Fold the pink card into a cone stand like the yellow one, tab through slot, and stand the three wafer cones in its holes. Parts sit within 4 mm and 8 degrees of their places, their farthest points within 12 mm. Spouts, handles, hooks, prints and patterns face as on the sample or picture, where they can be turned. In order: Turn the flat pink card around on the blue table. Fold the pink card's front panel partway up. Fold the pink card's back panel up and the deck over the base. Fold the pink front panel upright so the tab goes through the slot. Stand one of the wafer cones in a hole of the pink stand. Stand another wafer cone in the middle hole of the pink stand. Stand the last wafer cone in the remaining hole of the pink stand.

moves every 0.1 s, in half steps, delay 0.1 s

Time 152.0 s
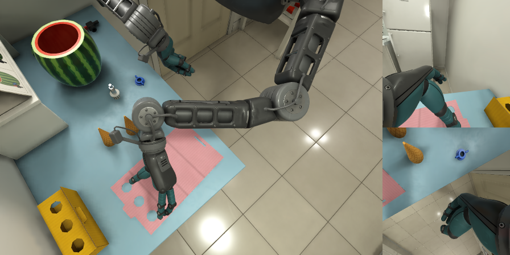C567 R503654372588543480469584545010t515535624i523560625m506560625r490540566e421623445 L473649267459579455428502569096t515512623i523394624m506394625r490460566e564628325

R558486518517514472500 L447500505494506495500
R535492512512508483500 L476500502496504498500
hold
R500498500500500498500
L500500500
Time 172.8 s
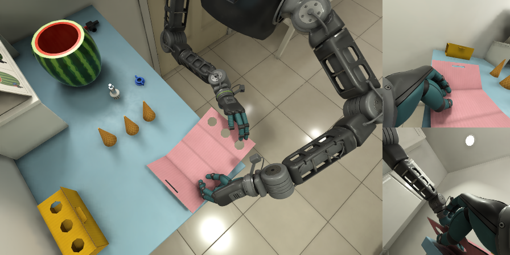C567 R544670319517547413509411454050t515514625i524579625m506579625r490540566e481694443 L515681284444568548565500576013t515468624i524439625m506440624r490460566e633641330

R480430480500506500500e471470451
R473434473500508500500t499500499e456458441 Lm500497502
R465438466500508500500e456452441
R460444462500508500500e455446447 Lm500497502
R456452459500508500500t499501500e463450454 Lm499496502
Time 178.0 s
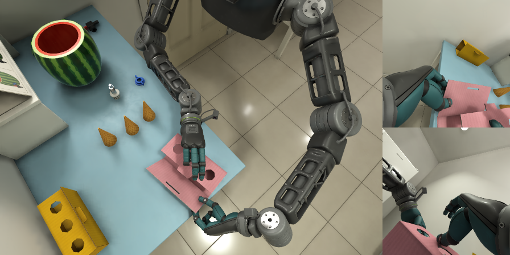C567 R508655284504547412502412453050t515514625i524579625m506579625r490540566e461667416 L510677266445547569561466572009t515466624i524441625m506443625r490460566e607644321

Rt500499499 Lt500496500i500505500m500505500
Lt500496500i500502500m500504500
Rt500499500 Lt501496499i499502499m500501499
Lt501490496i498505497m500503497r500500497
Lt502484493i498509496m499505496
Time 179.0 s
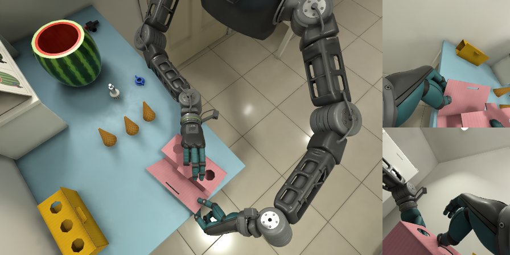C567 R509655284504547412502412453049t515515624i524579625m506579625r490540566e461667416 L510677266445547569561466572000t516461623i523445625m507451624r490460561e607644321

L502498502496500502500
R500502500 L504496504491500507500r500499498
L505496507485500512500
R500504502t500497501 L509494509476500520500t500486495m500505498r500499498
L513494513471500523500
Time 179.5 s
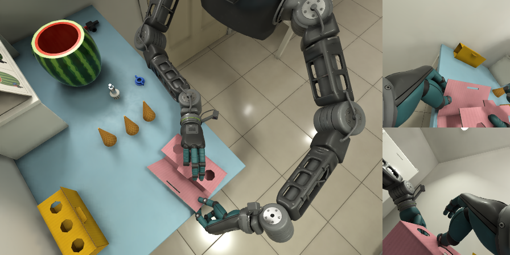C567 R508655284504547412502412453049t515515624i524579625m506579625r490540566e461667416 L510676266442549565563476574000t516461623i523445625m506451624r490458557e611645322

R500504500 L514496516471500523500
Rt499496500 L512496515471500523500
L511498513471500523500
R500502502 L511500513478500520500
L509500509484500514500
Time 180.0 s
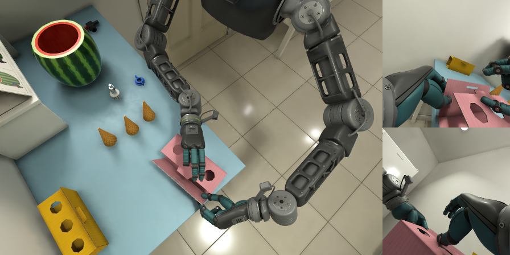C567 R508656284504547412502412453050t515514625i524579625m506579625r490540566e461667416 L513674269431550552564510576000t516461624i523444625m507451624r490458556e622650328

L506502505491500507500
L502504502
Lt498487495i498510496r500499500
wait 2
Rt499497499 L502504502498502502500
R502500502 L504504504493502505500
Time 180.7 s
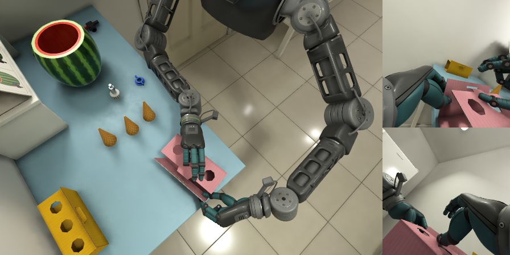C567 R508656284504547412502412453050t515514625i524579625m506579625r490540566e461667416 L513673270428549549563517576000t516460623i523444625m507451624r490457556e625652330

L505504507489500509500
R502498502 L509502511485500512500e512516515
Rt499498500 L509504513480500516500e512520517
R500502502 L509504513480502516500
L507506509485502512500
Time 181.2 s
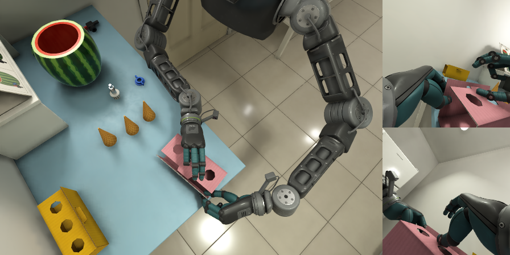C567 R509656284504547412502412453051t515514624i524579625m506579625r490540566e461667416 L515673272423548543561532573000t516460623i523444625m507451624r490457556e627656333

Rt500498501 L505506509489500509500
L503506506493500505500t497488495i499511496m499505497
Rt499498501
hold
hold
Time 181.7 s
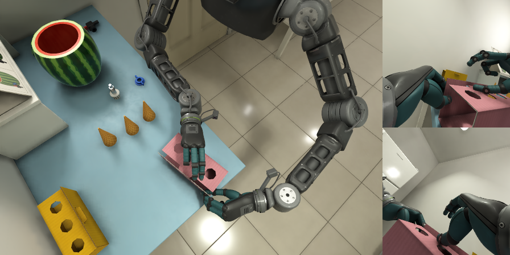C567 R508656284504547412502412453050t515515625i524579625m506579625r490540566e461667416 L516673273420546539558543569000t516460623i524443626m506451624r490457556e628660336

hold
R498504498
L502504504498502502500
R498504498 Lt495488496m500504498
Rt499497499 L500506504498500502500
L500506502498500504500
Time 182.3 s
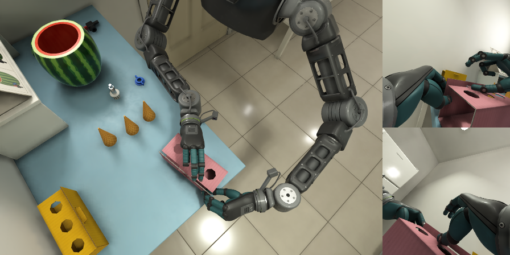C567 R508656284504547412502412453049t515515625i524579625m506579625r490540566e461667416 L516673273420545539558544568000t516461623i524444626m506451624r490457556e628660336

hold
hold
R498500500 L500506504498500500500
R498500498 L502506504496500502500
R498500498 L501506506493502505500
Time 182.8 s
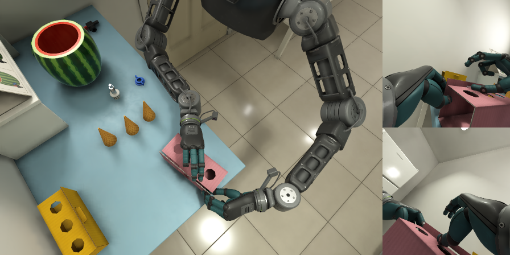C567 R508656284504547412502412453050t515514624i524579625m506579625r490540566e461667416 L516673273419545538557546568000t516461624i524443626m507451624r490457556e628661337

L501506506491502507500
Rt500498501 L501506506493500505500e490526515
R500500502 L501506506496500504500
hold
hold
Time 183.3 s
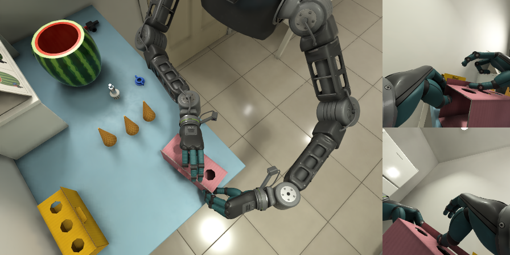C567 R508656283504547412502412453051t514513625i524579625m506579625r490540566e462667416 L517673274417543535555553565000t516460624i524443626m507451624r490457556e627666340

Rt500499500
hold
Rt501500500
hold
Lt494488495
hold
R502502502
Rt500500499
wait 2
R500490500t500500501 Lt497494498i499506498m499502499
R500480502 L500504504t500499500i500501500m500501500
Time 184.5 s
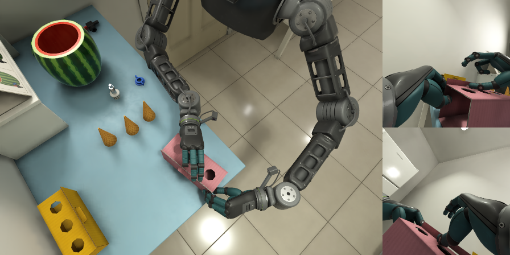C567 R508656284504547412502412453050t515514624i524579625m506579625r490540566e462667416 L517673274417543535555553565000t516460624i524443626m507451624r490457556e627666340

R497466510504502504500t500501500 Lt500502500i500498500m500498500
R492460521507502509500t500505500i500495500m500495500e454458495 L500502502t499504500i500496500m501496500
R482466536510504519500t500505500e435446503 L504502496t498511500i500489500m501484501r500501502
R475482552515504526500t500503500i500499500m500499500 L511498489t498514500i499489499m500484500r500502506
R474492560519504530500t500508499i500497500m500497500r500500498 L526486479t499508500i499495499m499489500r500503507
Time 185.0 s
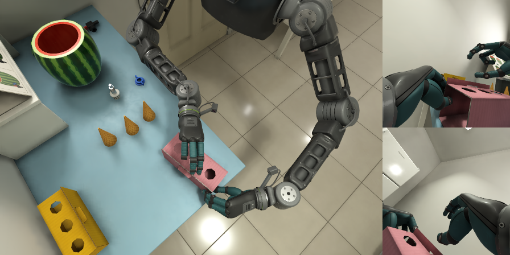C567 R506648288498550414507414450043t515518625i524575625m506575625r490540566e453659416 L517673274417543535555553565010t516466624i525437626m507444625r490457556e627666340

R474498562521506530500t500503499i500499500m500498500r500500499 L537472470498502500500m499496500r500502506
R474500562521506532500t500508499i500495500m500495499r500500498 L537446470494502495500t500512500i500489500m500487501r500501504
R471500563521506532500t500497500i500501500m500501500r500500501e447440523 L529422475491502491500t500514500i500487500m500486500
R471498563521506530500e453442523 L518406484489504489500m500489500
R472498561521506530500i500502500e462446522 L505400490489504487500r500500501
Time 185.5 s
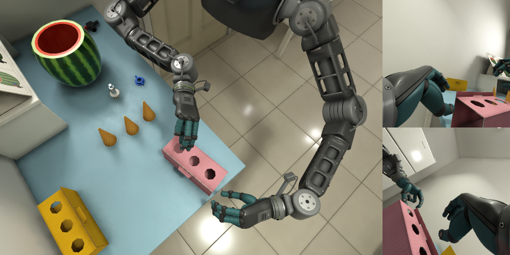C567 R498648305478562425528430434033t515524624i524572625m506572625r490540565e436645422 L525662267419547534557553562045t515483624i524422625m507423625r490460565e630659337

R472500561521506532500e468448521 L486402499487504487500
R474500562521506532500e472450519 L467410509487504487500
R471500563519506530500e476454520 L446418517487504487500
R472502561519506530500 L432424519487504487500
R470504559521506532500 L425428520487506487500
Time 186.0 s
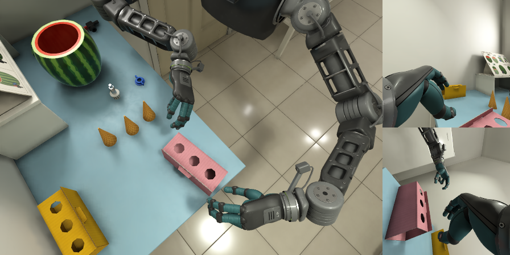C567 R489648323456565438541453422040t515520624i524574625m506574625r490540566e428631428 L520638268427561531566552554054t515488624i524419625m507419625r490460566e628645329

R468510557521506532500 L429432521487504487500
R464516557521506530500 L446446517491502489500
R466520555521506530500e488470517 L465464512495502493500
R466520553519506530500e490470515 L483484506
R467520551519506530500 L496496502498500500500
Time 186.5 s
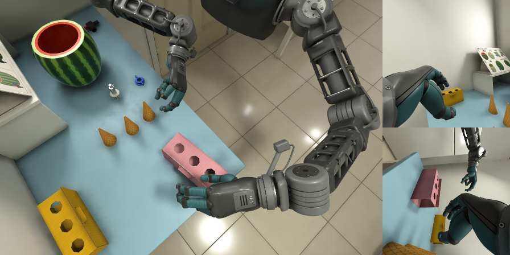C567 R479651339435559452547482414040t515520624i524574625m506574625r490540566e423623433 L504623272435571528574549546054t515488624i524419625m507419625r490460566e616638322

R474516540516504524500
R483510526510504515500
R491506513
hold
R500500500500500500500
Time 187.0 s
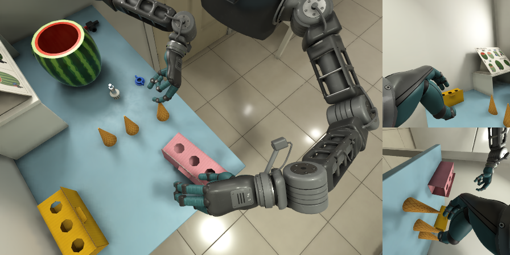C567 R473654348423550461545500411040t515520624i524574625m506574625r490540566e422619436 L504623272435571527574550546054t515488624i524419625m507419625r490460566e616638321

hold
R502500498
R509496495
R519494492
R535496494
R549504497
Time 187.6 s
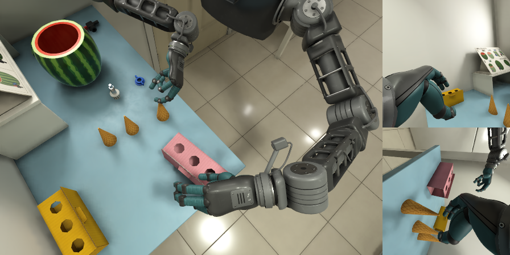C567 R476653347423550461545500411040t515520624i524574625m506574625r490540566e423619434 L504623272435571527574550546054t515488624i524419625m507419625r490460566e616638321

R542522500
R526538501e519518476
R504552498e509518491
R487560493
R479558490
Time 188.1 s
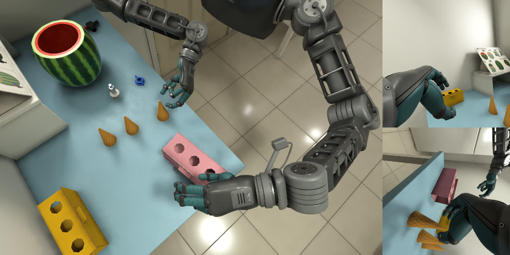C567 R482662347423550461545500411040t515520624i524574625m506574625r490540566e428623426 L504623272435571527574550546054t515488624i524419625m507419625r490460566e616638322

R483546492
R488532495
R492520495
R496510498
hold
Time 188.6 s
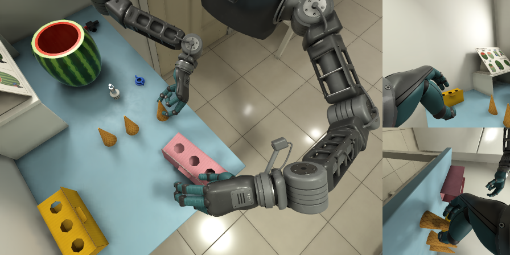C567 R479672345423550461545500411040t515520624i524574625m506574625r490540566e427628428 L504623272435571527574550546054t515488624i524419625m507419625r490460566e616638322

hold
Rt500506500i500494500m500495500
Rt500512500i500488500m500488500
Ri500488500m500488500
Rt500499500i500499500m500499500
Rt500503499i499499499m500500499r500500499
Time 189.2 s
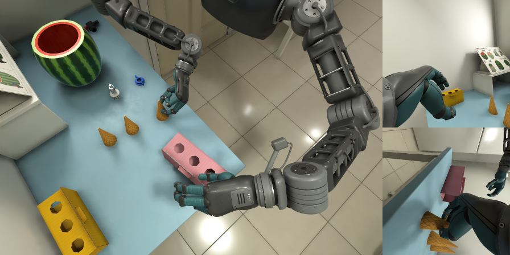C567 R479672345423551461545500411020t515528624i524564626m506564625r490540566e427628429 L504623272435571527574550546054t515488624i524419625m507419625r490460566e616638322

Rt501508498i499498499m500498499r500500497
Ri499495499m500496499
Rr500500497
Rr500500497
Rt500506499r500500497
